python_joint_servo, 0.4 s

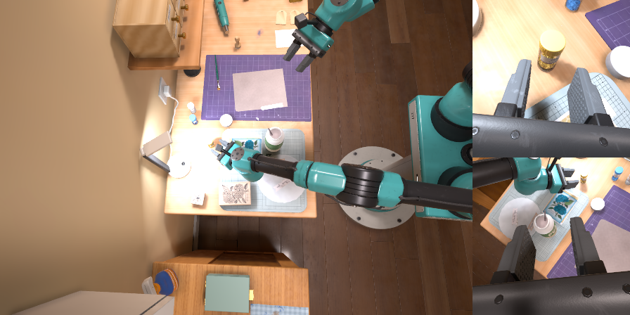R joints -2 21 106 -133 -25 -89, 678 -132 418, 54 57 -62, 72 -69 -1, 40. L joints -5 76 45 61 16 88, 927 35 57, 73 -50 -47, -56 -83 1, 42. Camera 755 340 1118, 9 -25 -97, -99 -9 -7
right.servo_j([-0.032, 0.372, 1.851, -2.320, -0.432, -1.559])
right.gripper.move(0.040)
left.servo_j([-0.092, 1.324, 0.790, 1.071, 0.274, 1.539])
left.gripper.move(0.042)

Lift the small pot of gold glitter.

left.servo_j([-0.104, 1.424, 0.638, 0.912, 0.292, 1.712])
